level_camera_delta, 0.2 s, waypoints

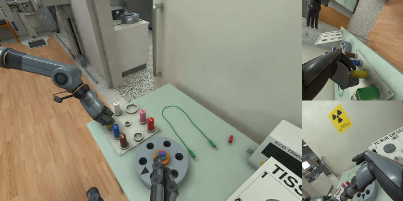R -43 274 100, -29 29 91, 94 -11 33, 96, tips 17 -13 122, 29 106 123, 6 107 125, -18 107 121. L -190 482 423, 38 88 27, -57 -1 82, 23, tips 17 -25 124, 25 -64 125, 6 -65 124, -13 -40 67. Base. Camera 554, -1 67 74, 100 2 0

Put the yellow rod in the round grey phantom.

L500500500500500500481t502475493i499508497m500512497r500500497 B500500500
